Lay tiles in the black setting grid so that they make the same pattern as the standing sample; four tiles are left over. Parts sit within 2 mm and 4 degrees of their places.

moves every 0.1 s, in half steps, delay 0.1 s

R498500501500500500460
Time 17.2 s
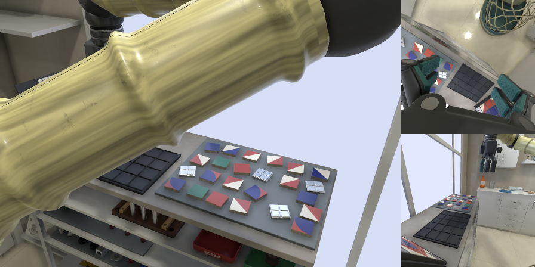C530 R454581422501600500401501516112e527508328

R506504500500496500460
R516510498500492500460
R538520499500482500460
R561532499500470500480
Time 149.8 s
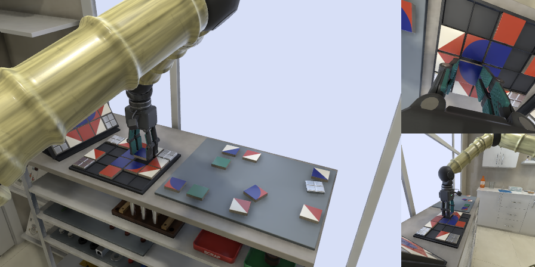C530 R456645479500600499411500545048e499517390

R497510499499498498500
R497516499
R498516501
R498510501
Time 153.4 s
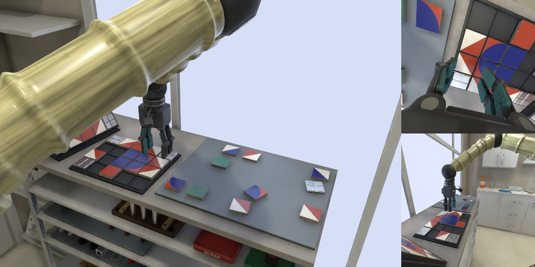C530 R474641474500600500409500540057e511519377

R624500465499490498500e553522431
R624500465499490498500e549524435
R625498464499492498500e545524437
R625500464499492498500e539524439
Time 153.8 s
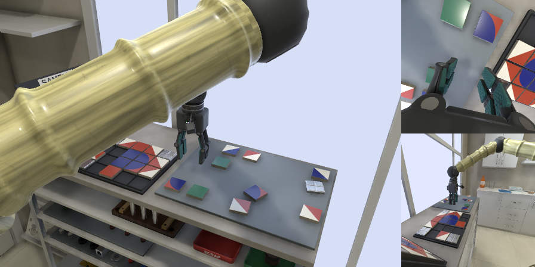C530 R502641467500600500406500534057e522524362

R625500462500490500500e534526443
R624498465500490500500e531528446
R624498465499492498500e527526452
R624500465499492498500e523528459
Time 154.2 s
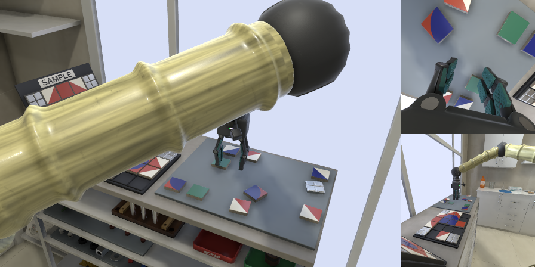C530 R530641458500600500404500527057e530530349

R624500465499490498500e520528463
R624500465499490498500e516526468
R622498466501492497500e514524480
R610500470501492497500e510522486
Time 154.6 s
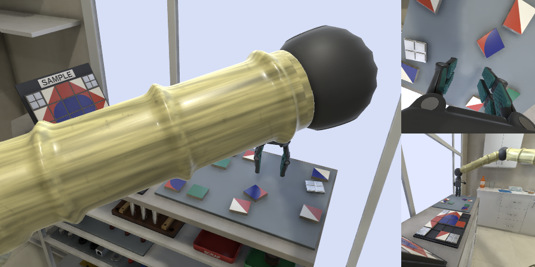C530 R557641450499600499402500520057e534536342

R595500473499494498500e506520493
R576502480499496496500e504520499
R556502485500496496500e503514501
R531504491
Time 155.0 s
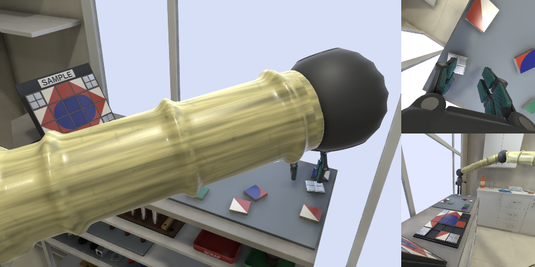C530 R578642445500600499401500516057e535540341

R511504496499498498500
hold
hold
hold
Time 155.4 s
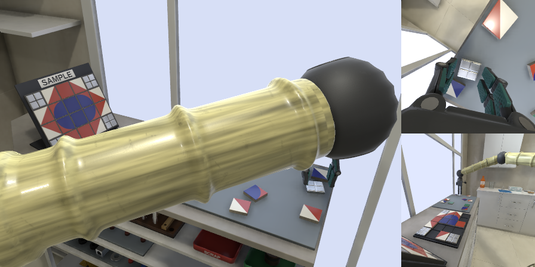C530 R582644444500600499401500515057e535540341

R489494500
hold
hold
R491498499
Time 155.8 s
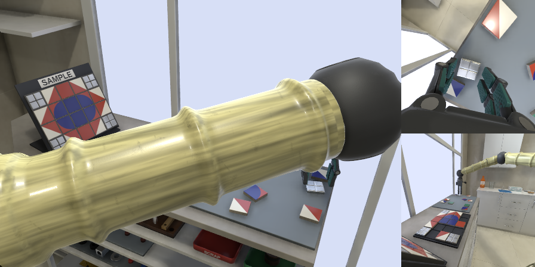C530 R582643444501600499401501515057e535539340

R489498500
R489498500
hold
R496500500
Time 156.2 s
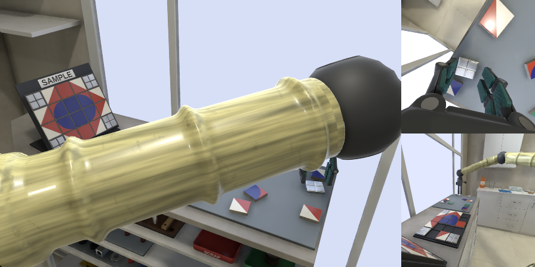C530 R580643444501600499401501515057e535539340

hold
hold
R503518497
R507534495502500499500
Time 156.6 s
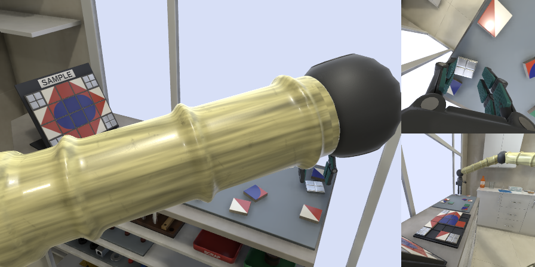C530 R580643444501600499401501515057e535539341

R507536495
R503526497
R501514497
hold
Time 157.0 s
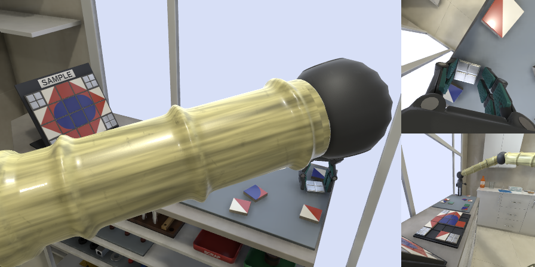C530 R581649444501600500401501515057e535542342

hold
R497502499500500500486
hold
hold
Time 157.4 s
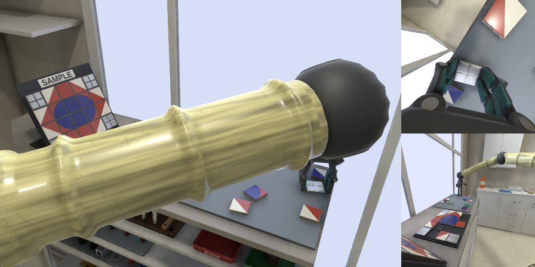C530 R581650444501600500401501515047e535542342

hold
hold
R498500501500500500493
R498500501500500500504
hold
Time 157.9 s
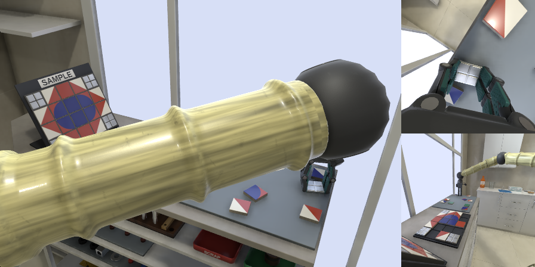C530 R582650444501600500401501515048e535542343

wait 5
R499502498
R501504497
R501504497
hold
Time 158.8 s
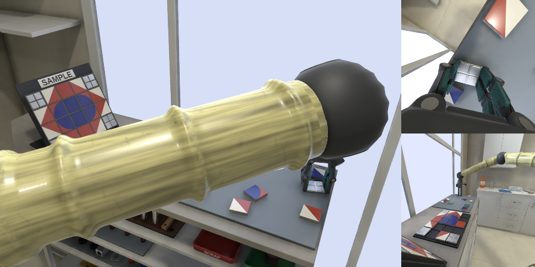C530 R582650444501600500401501515048e535542343

hold
R499490498
R493476498
R464468501500504500500e504492482
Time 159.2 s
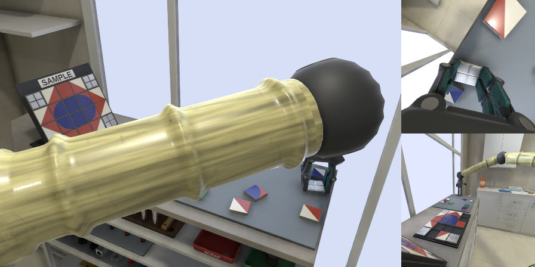C530 R581647444501600500401501515048e535541342

R429468503500506500500e505488475
R395476505500508500500
R374488506499508503500
R364494506499508503500e498484494
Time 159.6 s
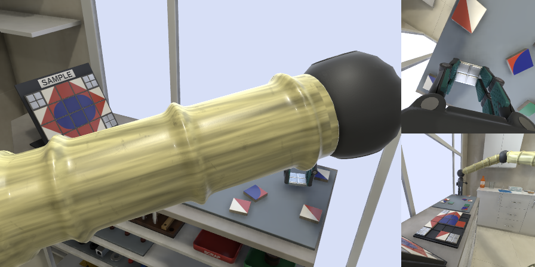C530 R562643445501600500402501520048e535536336

R362496506498508501500e497488499
R362496506498510501500e495486508
R364496508499510503500e492484518
R364498508499508503500e491486521
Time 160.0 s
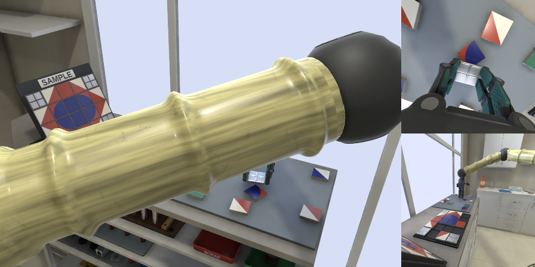C530 R533643446501600500404501527048e533531338

R366500507501508502500e488484526
R370502506501510502500e486482531
R372502505499510503500e482482539
R374504504499508503500e479484546
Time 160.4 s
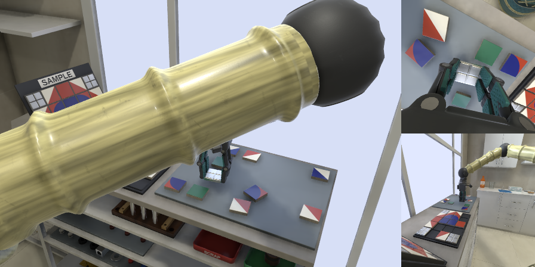C530 R503642447502600500406502534048e529524346

R381504506499508503500e474478550
R384504504499510503500e468474557
R382504505501510502500e463474561
R385500506501508502500e462476559
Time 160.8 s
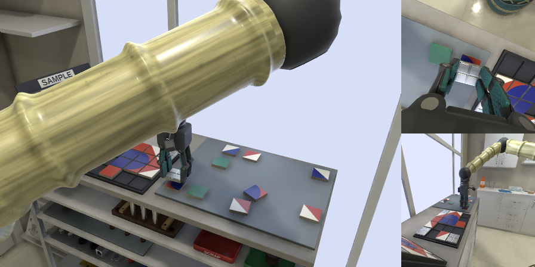C530 R477643449501600500409501540048e522518359

R395498505501506502500e463480554
R418502503499506503500e468486546
R443506502e473492538
R465510502501502502500e484498525
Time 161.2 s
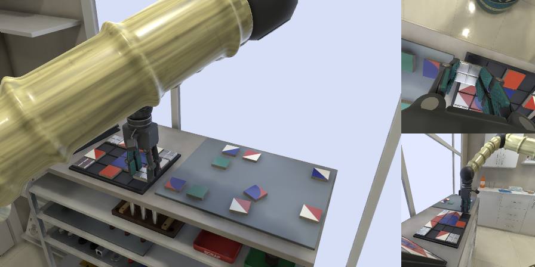C530 R459643449501600499410501544048e514515370

R479510501500502500500e493504515
hold
hold
R500500500
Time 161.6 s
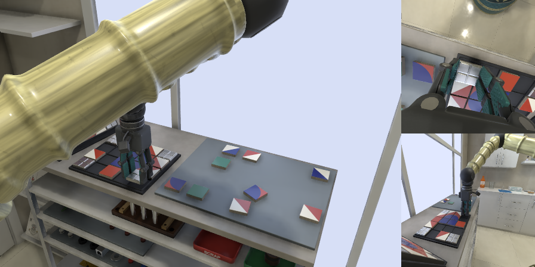C530 R456645450501600499411501545048e513515372

hold
hold
hold
R500498500
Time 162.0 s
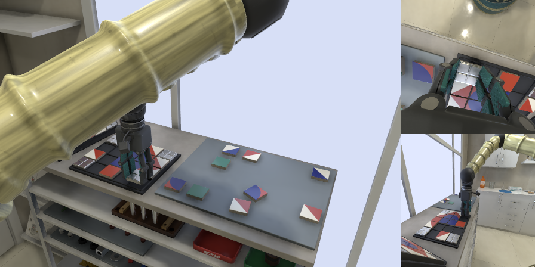C530 R456645450501600499411501545048e513515372

hold
R500498500
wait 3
R500508500
R500518500502500499500
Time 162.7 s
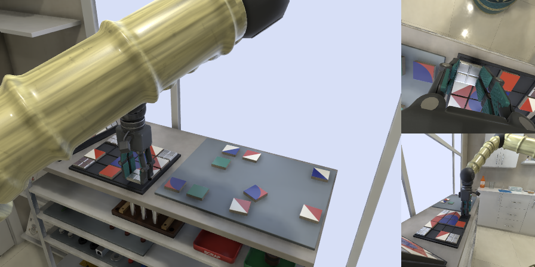C530 R456645450500600499411501545048e513515372

R498520501
R497516499
R499510498
R500506500
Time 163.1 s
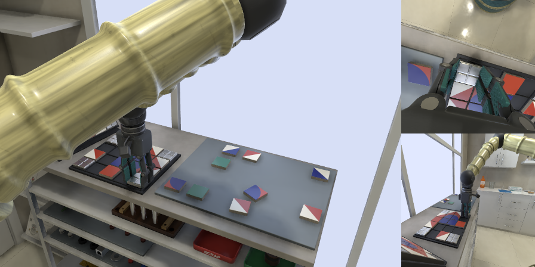C530 R456649450501600500411501545048e512516374

hold
hold
hold
R497500499500500500510
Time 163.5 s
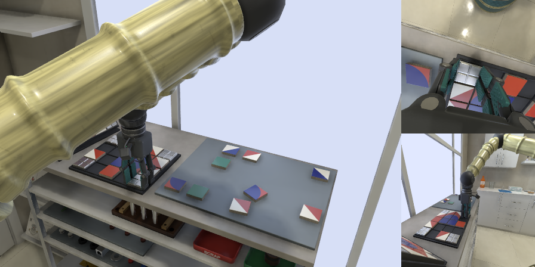C530 R456650450501600500411501545048e512517374

hold
hold
hold
R500492500
R500482500
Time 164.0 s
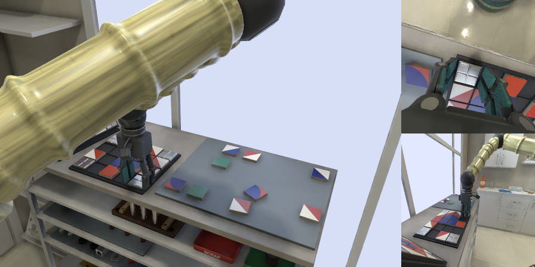C530 R456650450501600500411501545058e512516374

R512470493e514494474
R537462484500498500500e530496448
R567464473500496500500e541500427
R594478465500494500500e551512413
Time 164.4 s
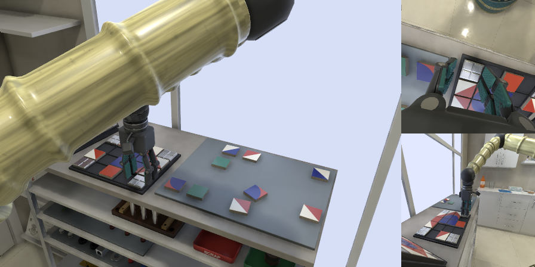C530 R462643447501600500410501544058e518515363

R607492460500494500500e554524405
R611500459498494501500e551530407
R612500456497494499500e544534407
R612500456499494498500e540538406
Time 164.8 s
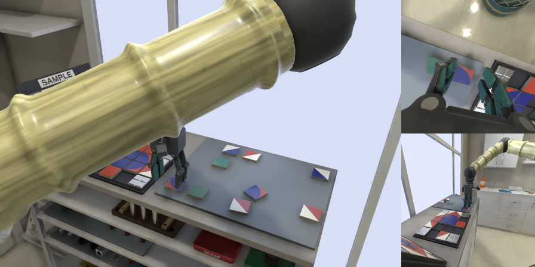C530 R486641439500600500408500540058e530522342

R609500460499494498500e536542412
R607500460499494498500e531542416
R599502463499494498500e525542423
R588502467499496496500e519540435
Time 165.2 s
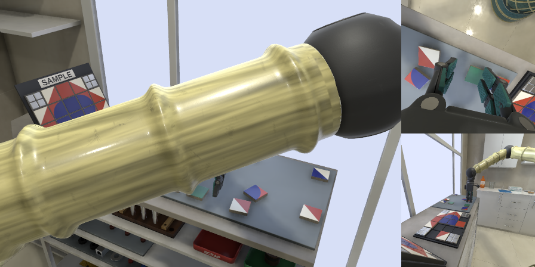C530 R510641430500600500406500535058e537532322

R571502474499496496500
R556504479
R539508485499498498500
R521508492
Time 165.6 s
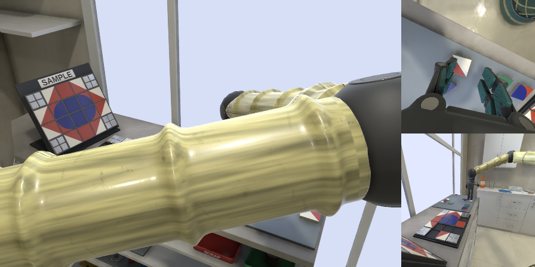C530 R524642424500600500406500533058e539539313

R508506497
hold
hold
hold
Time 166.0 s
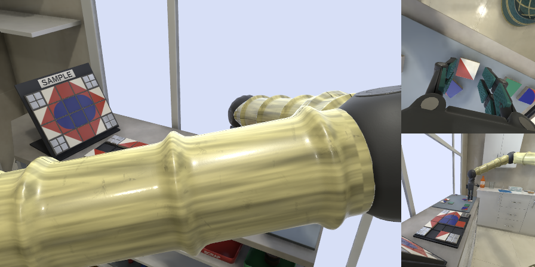C530 R527643423501600500405501532058e539539313

R499512498
R504526499
R504528499
R500520500499500498500
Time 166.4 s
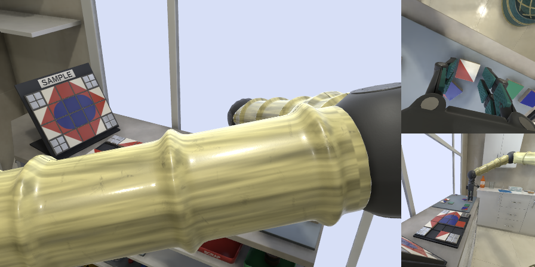C530 R527647423501600499405501532058e539539315

R497510499e500504506
hold
hold
R498498501500500500485
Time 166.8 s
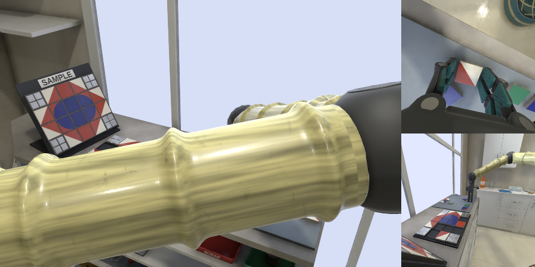C530 R527649423502600499405502532058e539539316

hold
R500500500
hold
hold
R498500501500500500493
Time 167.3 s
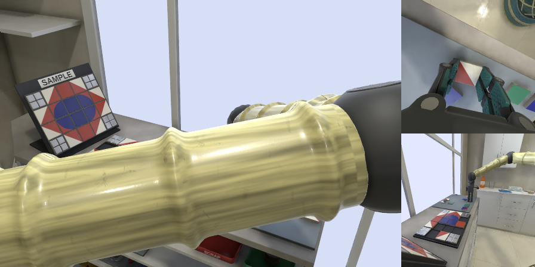C530 R527649423502600499405502532048e539539316

R498500501500500500504
hold
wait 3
R498486501
R491472503500496500500
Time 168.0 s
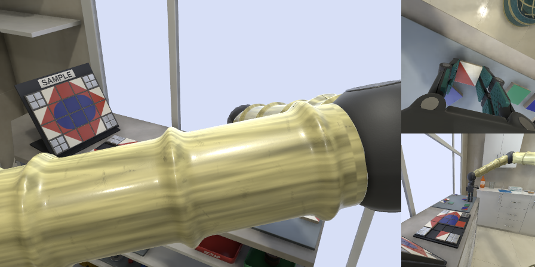C530 R527649423502600499405502532048e539539315

R459466515500480500500
R423468528500462500500e488464543
R394478541500448500500e482456566
R379490547500442500500e474454586
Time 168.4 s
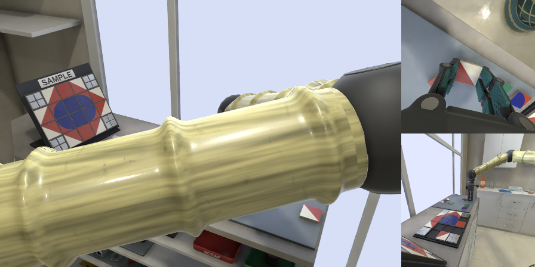C530 R516643428502600499401502513048e536532324

R372496547500438500500e469458595
R371496548501438502500e466464593
R371496550501438504500e463472595
R377498548501438502500e460480594
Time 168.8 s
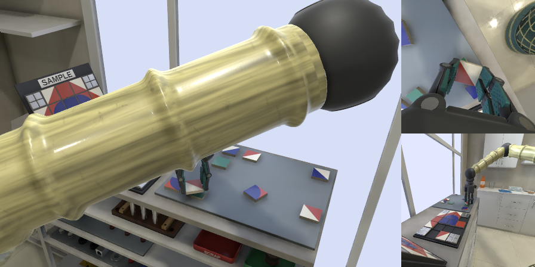C530 R488642438502600499406502467048e528522347

R381502546501438502500e456486595
R385502547500440504500e453488592
R393500544499446503500e451492586
R401500539501452502500e453494575
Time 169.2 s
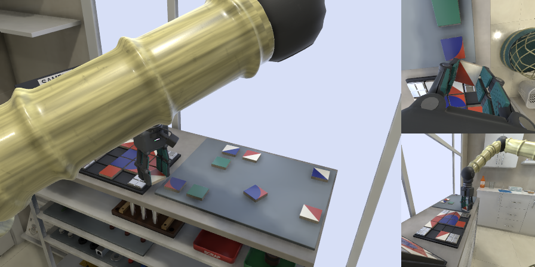C530 R462643449501600499430500428048e517519368

R420500532503460501500e460498560
R441504524503470501500e470502545
R465508515501482502500
R482510509501490502500
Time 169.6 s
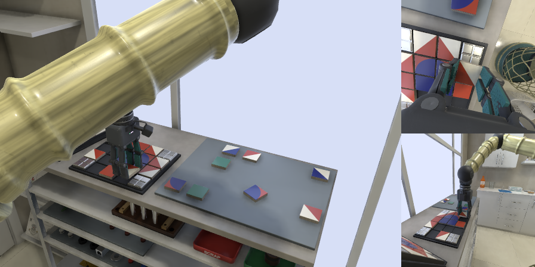C530 R446644455501600499453500412048e510519379

R492506503
R497500499500498500500
hold
hold
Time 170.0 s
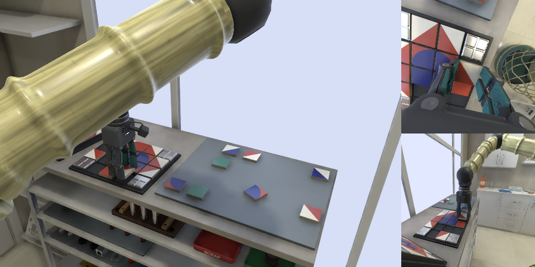C530 R445645456500600499456500410048e509519380

R500508500
R501514502
R501516502
R498512501
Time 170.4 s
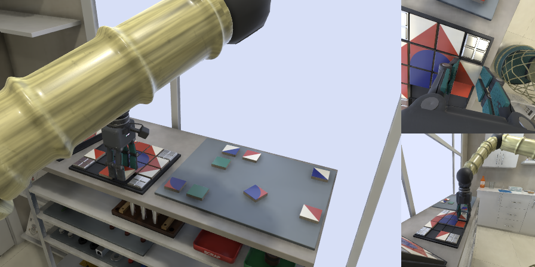C530 R445647456500600499456499410048e509520381

R497508499
hold
R500500500
R500500500
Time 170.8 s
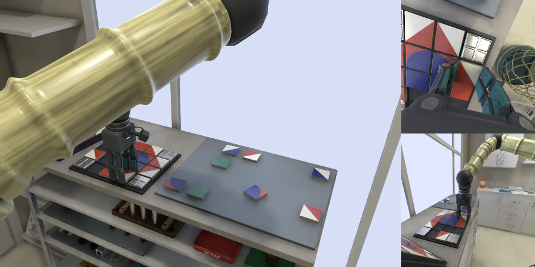C530 R445649456500600499456500410048e508520381

hold
hold
R500500500500500500510
hold
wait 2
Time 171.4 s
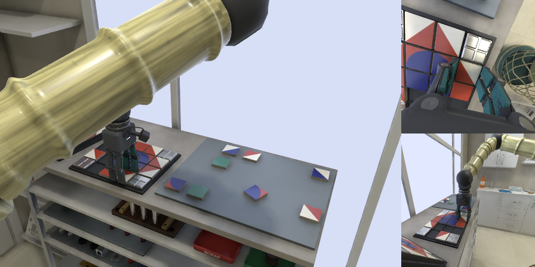C530 R445649456500600499456500410058e508521381

R498498501
R498492501
R498488501502500499462
R498490501
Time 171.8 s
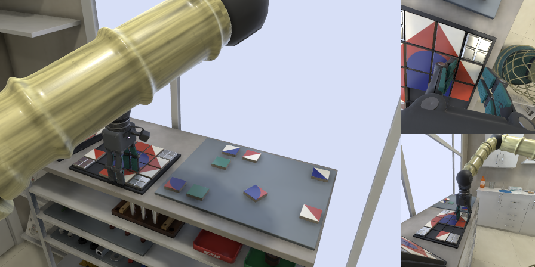C530 R445648456500600500456500410058e508520381

hold
hold
hold
hold
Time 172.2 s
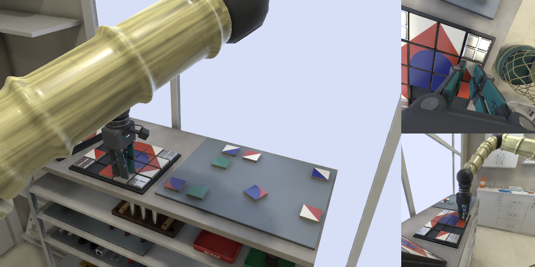C530 R445647456501600500456500410020e508519381

R499500498
R499506498
R500512500e500514506
R498510501
hold
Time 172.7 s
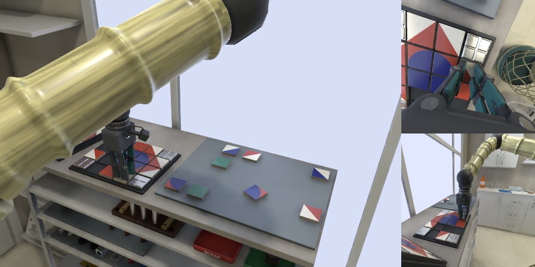C530 R445649456501600500456500410020e509521381

hold
R500490500
R506478498500500500537
R533468490
